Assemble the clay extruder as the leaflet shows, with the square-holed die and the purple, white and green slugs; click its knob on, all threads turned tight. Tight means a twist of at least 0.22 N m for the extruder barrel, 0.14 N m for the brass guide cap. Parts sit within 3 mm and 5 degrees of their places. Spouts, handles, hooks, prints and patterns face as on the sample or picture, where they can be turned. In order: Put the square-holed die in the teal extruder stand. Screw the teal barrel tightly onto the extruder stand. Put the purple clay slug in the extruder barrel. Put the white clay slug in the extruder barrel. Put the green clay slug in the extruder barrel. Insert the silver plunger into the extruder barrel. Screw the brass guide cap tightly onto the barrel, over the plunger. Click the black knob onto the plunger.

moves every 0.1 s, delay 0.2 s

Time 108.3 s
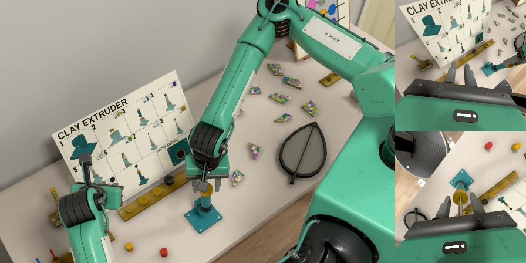C551 R506775424500600500400500496048e552683496 L445749411508571570599500489020e475748294

R501499500500445500500
R501499500500445500500e500500500
R501499500500445500500
R502499500501445501500
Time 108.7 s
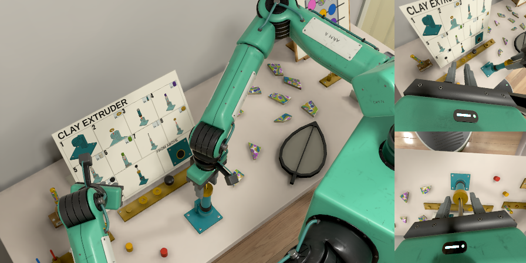C551 R507775424500600500436500423048e552684496 L445749411508571570599500489020e475748294

R502499500501445501500
R502499500500445500500e500500500
R501500500500448500500
R501500500500467500500
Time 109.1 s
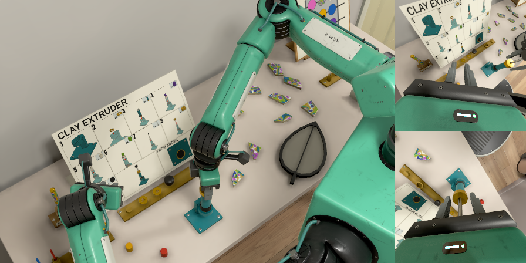C551 R507775424500600500524501403048e552684497 L445749411508571570599500489020e475748294

R501499500500490500482
R501499501500506500500
R501499501500516500500
R502499500500533500500
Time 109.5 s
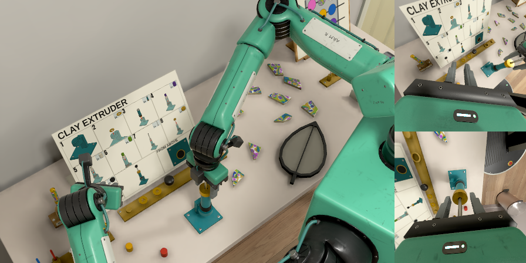C551 R507775424500600500567500426048e552684497 L445749411508571570599500489020e475748294

R502499500500548500500e499499499
R502499500500554500500
R502499500500555500490
R502499500499555500500e500501500
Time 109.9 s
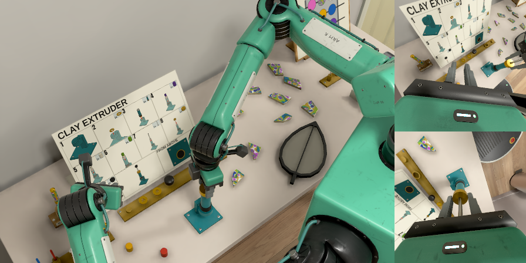C551 R506775424500600500527500404037e552684497 L445749411508571570599500489020e475748294

R502499500499555500500
R502499500499555500500
R502499499499555500500e500500500
R502499499499555500500
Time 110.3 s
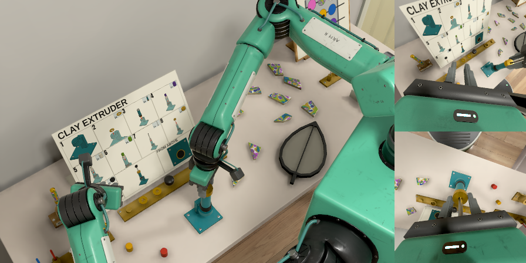C551 R506775424500600501447501415037e552684496 L445749411508571570599500489020e475748294

R502499499499555500500
R502499499499555500500e500499500
R502499499499555501500
R501499499499555501500
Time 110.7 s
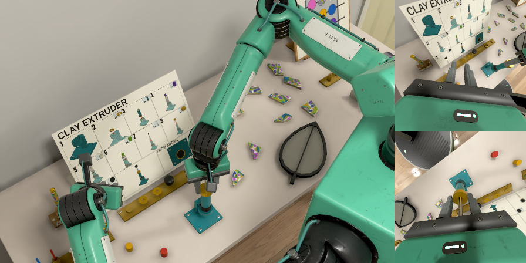C551 R506775424501600501402501483037e552684496 L445749411508571570599500489020e475748294

R501499499499555501500
R501499499500555501500e500498500
R501499499500556500500
R501499499499556500500
